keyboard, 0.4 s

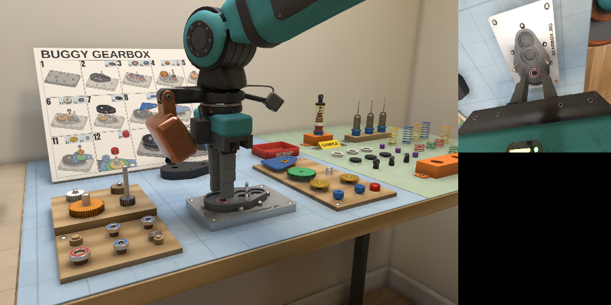R -12 199 533, 0 100 0, 46 0 -89, 26. Camera 1044, 0 26 97, 100 0 0

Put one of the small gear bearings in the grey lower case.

> a59 r16 s35
